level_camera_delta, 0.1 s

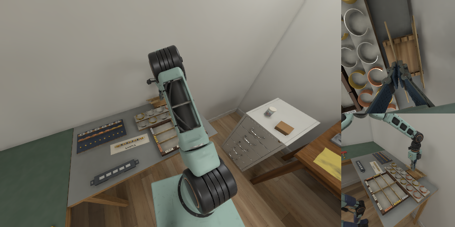R -72 595 688, -4 100 9, -47 -10 88, 2. Camera 683, 0 75 66, 100 0 0

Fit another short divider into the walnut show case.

R529494464499479498498
